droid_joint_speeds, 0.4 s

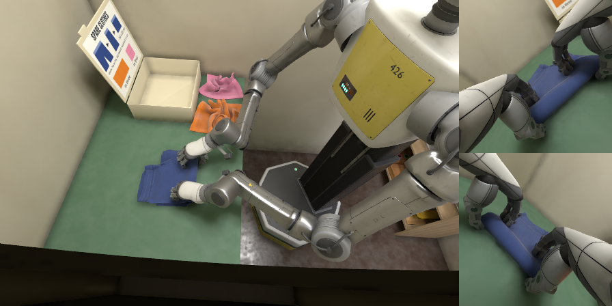R joints 19 28 -54 98 -15 -65 72, 603 -142 803, 20 -1 -98, 98 -6 20, 52, tips 13 15 134, 25 83 135, 6 84 135, -11 84 131. L joints 26 14 -49 84 6 -45 31, 650 -14 803, 18 -11 -98, -84 50 -21, 49, tips 13 -18 134, 25 -83 135, 6 -83 135, -11 -84 131. Torso joints 823. Base. Camera 609 308 1654, -17 -47 -87, -96 29 3

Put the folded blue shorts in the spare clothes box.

[-0.07, 0.03, -0.01, -0.04, -0.27, 0.22, 0.09, 0.62, 0.001, 0.007, 0.000, 0.000, -0.012, 0.000, 0.000, -0.014, 0.000, 0.000, -0.015, 0.000, -0.05, 0.04, 0.01, -0.01, -0.03, 0.27, -0.05, 0.64, 0.001, -0.009, 0.000, 0.000, 0.011, 0.000, 0.000, 0.014, 0.000, 0.000, 0.014, 0.000, 0.000, 0.000, 0.000, 0.000]
